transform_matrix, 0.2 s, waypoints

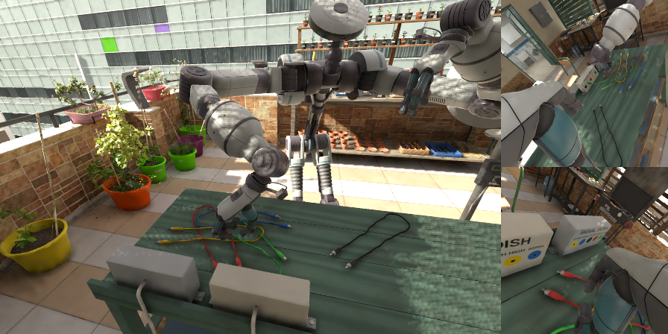R 718 -494 61, 0 1 -100, 12 -99 -1, 9, tips 24 37 133, 26 80 135, 9 54 93. L 588 73 392, 0 1 -100, -58 82 1, 119, tips 22 14 152, 30 -130 154, 6 -130 154. Base. Camera 1233 -474 568, -88 6 -47, 9 100 -4
right matrix: 0.992 0.122 -0.002 0.718 0.122 -0.992 0.005 -0.494 -0.002 -0.005 -1.000 0.061; gripper: 0.009; thumb: 0.024 0.037 0.133; index: 0.026 0.080 0.135; middle: 0.009 0.054 0.093
left matrix: -0.818 -0.576 -0.005 0.588 -0.576 0.818 0.009 0.073 -0.001 0.010 -1.000 0.392; gripper: 0.119; thumb: 0.022 0.014 0.152; index: 0.030 -0.130 0.154; middle: 0.006 -0.130 0.154
base: 0.000 0.000 0.000

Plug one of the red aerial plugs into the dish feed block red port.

right matrix: 0.990 0.140 -0.003 0.729 0.140 -0.990 0.005 -0.494 -0.002 -0.005 -1.000 0.053; index: 0.026 0.079 0.135
left matrix: -0.818 -0.575 -0.005 0.588 -0.575 0.818 0.009 0.073 -0.001 0.010 -1.000 0.392
